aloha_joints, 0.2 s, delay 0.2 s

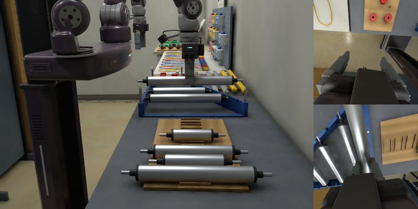R joints -22 21 25 106 -1 29 16, 389 -56 119, 0 -1 -100, 12 -99 1, 31. L joints 89 16 21 106 0 37 -89, 68 547 169, 0 0 -100, 0 -100 0, 94. Torso joints 704. Base. Camera 489 -1042 325, -20 94 -28, 98 20 -3
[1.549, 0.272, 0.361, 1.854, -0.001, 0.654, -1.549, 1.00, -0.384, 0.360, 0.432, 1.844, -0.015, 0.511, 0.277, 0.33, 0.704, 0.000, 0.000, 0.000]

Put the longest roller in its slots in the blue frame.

[1.550, 0.273, 0.361, 1.853, -0.001, 0.655, -1.549, 1.00, -0.394, 0.445, 0.481, 1.811, -0.007, 0.406, 0.280, 0.00, 0.704, 0.000, 0.000, 0.000]
